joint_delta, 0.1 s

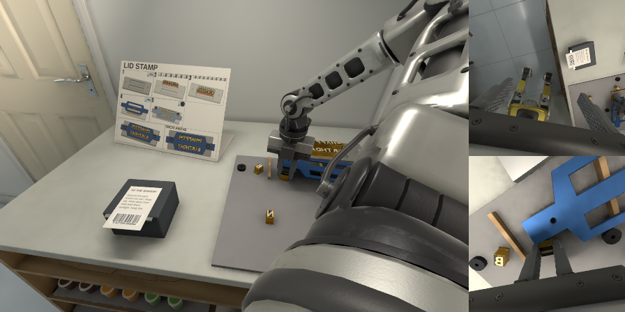R joints 12 123 -53 110 -64 47 -111, 240 -536 891, 0 0 -100, -98 -19 0, 21. L joints 150 -12 -130 45 -16 106 -135, 402 -42 1276, 0 0 -100, 0 -100 0, 110. Torso joints 390. Base. Head -55 35. Camera 91 -72 1280, 47 -67 -58, -82 -58 0

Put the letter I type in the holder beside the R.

R500500500500500501500491 B500500500
